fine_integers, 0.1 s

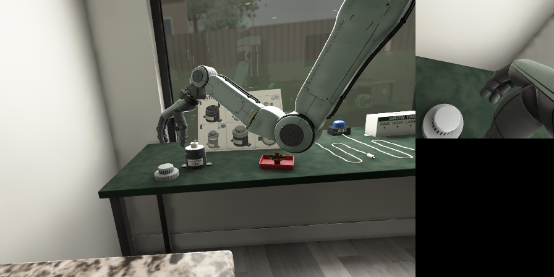R 698 54 907, 7 11 -99, 99 10 8, 75, tips 19 9 149, 31 103 150, 8 103 150, -13 48 80. Base. Camera 83 564 1104, 63 -73 -25, -77 -63 -9
69835,5427,90748,-20840,-23117,-1933,7481,1946,898,14867,3084,10262,14979,806,10317,14978,-1338,4850,8021,0,0,0

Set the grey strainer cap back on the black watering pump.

70604,6445,90026,-19277,-24654,-976,7446,1944,931,14868,3081,10235,14983,807,10250,14979,-1339,4850,8033,-14,0,-2
